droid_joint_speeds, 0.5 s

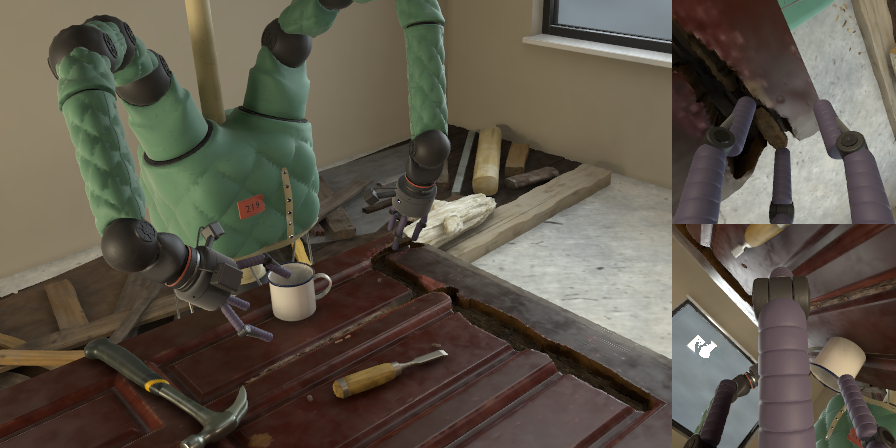R joints 27 45 17 61 32 66 -33, 629 -285 963, 15 73 -66, -14 -65 -75, 102. L joints 6 40 27 92 -29 46 113, 404 185 831, -39 0 -92, -92 1 39, 51. Torso joints 288. Camera 1487 -765 1575, -73 52 -44, 61 79 -7

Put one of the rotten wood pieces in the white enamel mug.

[0.00, 0.00, 0.00, 0.00, 0.00, 0.00, 0.00, 0.00, -0.22, -0.04, -0.07, -0.04, 0.68, 0.11, 0.04, 0.56, 0.000]
